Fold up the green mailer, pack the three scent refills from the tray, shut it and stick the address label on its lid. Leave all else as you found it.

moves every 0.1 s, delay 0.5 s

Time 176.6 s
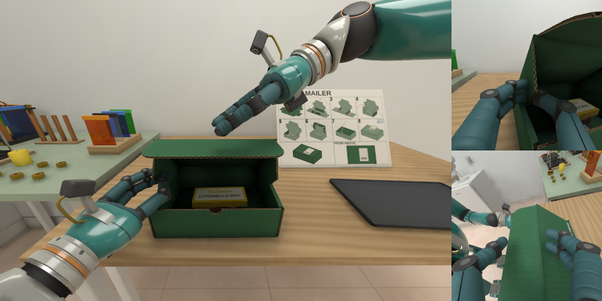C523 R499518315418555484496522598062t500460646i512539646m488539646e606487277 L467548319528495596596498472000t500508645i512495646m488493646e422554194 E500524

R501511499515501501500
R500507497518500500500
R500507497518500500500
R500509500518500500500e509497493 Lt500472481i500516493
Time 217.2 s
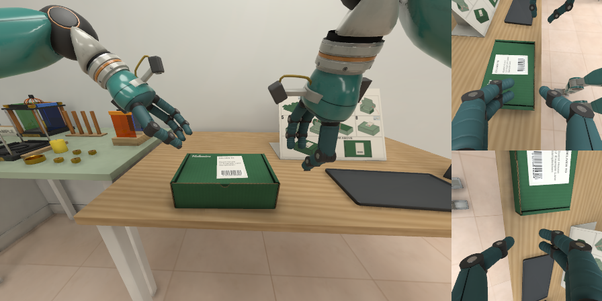C523 R537533320501594534502466594040t500471646i512528647m488528647e597512273 L477530330566575500499501400040t500529645i512472647m488472647e394505272 E500524

hold
hold
hold
hold
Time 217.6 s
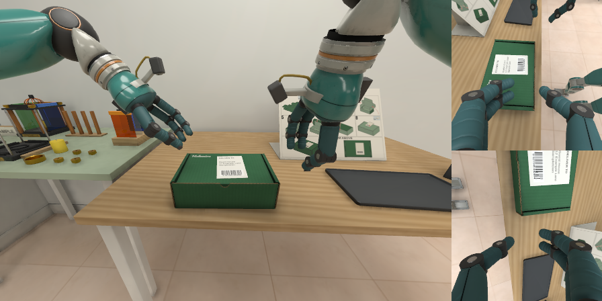C523 R536533320501594534501466594040t500471646i512528647m488528647e596513273 L477530330566575500499501400040t500529645i512472647m488472647e395505272 E500524

hold
hold
hold
hold
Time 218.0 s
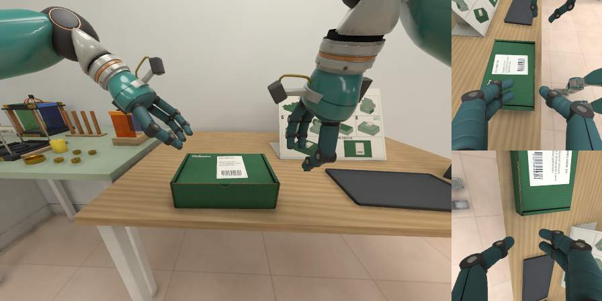C523 R536533320501594534501466594040t500471646i512528647m488528647e596513273 L477530330566575500499500400040t500529645i512472647m488472647e395505272 E500524

hold
hold
hold
hold
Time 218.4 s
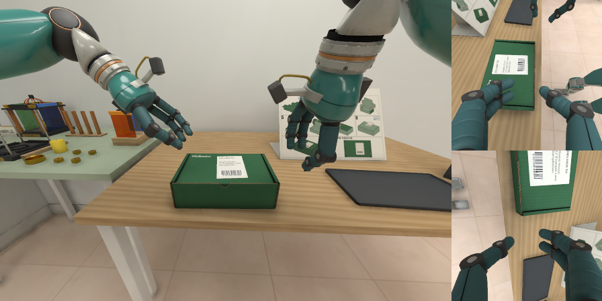C523 R536533320501594534501466594040t500471646i512528647m488528647e596513273 L477530330566575500499500400040t500529645i512472647m488472647e395505272 E500524

done
